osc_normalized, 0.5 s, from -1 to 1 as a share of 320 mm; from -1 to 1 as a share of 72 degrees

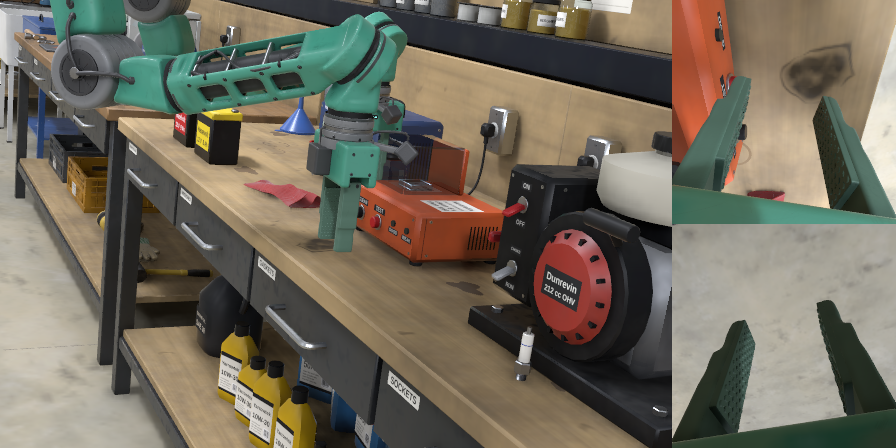R 253 -368 150, 0 0 -100, 26 -97 0, 47. L 354 115 140, 0 0 -100, -100 -9 0, 47. Base. Camera 94 -1548 486, 13 96 -25, 99 -10 12

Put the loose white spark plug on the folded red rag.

[0.000, 0.000, 0.000, 0.000, 0.000, 0.000, 0.09, 0.000, 0.000, 0.000, 0.000, 0.000, 0.000, 0.09, 0.064, -0.361, -0.078]
